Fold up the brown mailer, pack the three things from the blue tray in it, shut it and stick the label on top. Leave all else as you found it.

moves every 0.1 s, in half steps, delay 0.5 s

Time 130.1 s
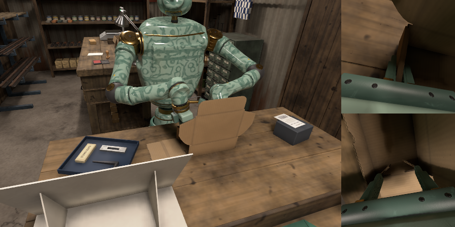C529 R520631436522597502533495406073e443594462 L570643448520578441405500468009e615588524

R499516503506500504500 L500500496497500499497
R499514503506500504500 L501502497
L501502497499500498500
R497514499 L502504499499500498497
hold
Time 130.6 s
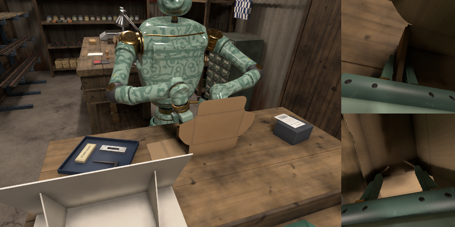C529 R520631436522598503533496406073e443594462 L570642448520578441405500468018e615587524

hold
L502504499500500500497
hold
L502504499499500498497
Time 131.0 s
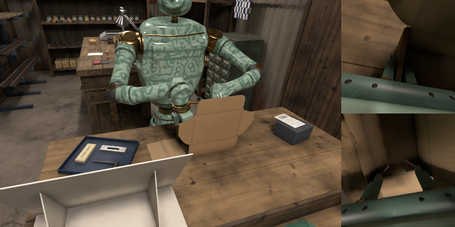C529 R520631437521598506533499406074e444593461 L570642448520578441405500468016e615587524

hold
hold
hold
hold
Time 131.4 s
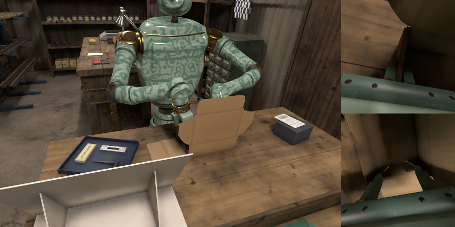C529 R520631437521598506534499406074e444593461 L570642448519578441405500468011e615587524

hold
L499510498497498499500
L501516497496498500500
L501522497e496508502
L501528497e496508500
L501532497
L499536498
hold
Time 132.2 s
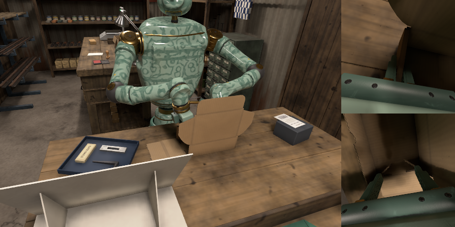C529 R520631437521598506534499406074e444593461 L570642448520578441405500468009e615587524

hold
hold
hold
L501532497498500501505
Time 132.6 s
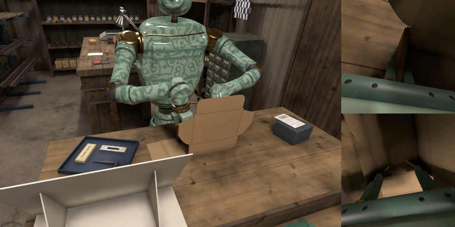C529 R520631437521598506533499406074e444593462 L570642448520577440405500468010e615587524

hold
L501532497
hold
hold
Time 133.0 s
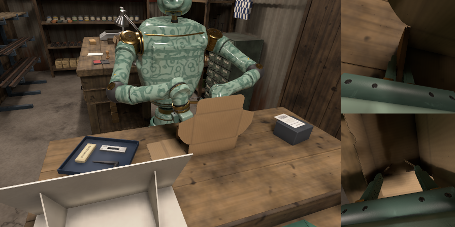C529 R520631437521598506533499406073e444593461 L570643448520577440405500468009e615587524

L503528497494498496500
R495502498499500507500 L503522497
R487480501497502517500 L503508497
R477472506496518520500 L503502497
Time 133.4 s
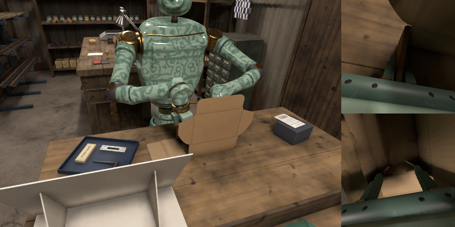C529 R520631437521598506533499406073e444593461 L570643448519579441405499469014e615587524

R466482511499548516500
R451498514502570510500 L503506497494498496493
R442502507503580507500e445486501
R436500499505582506460e444484503
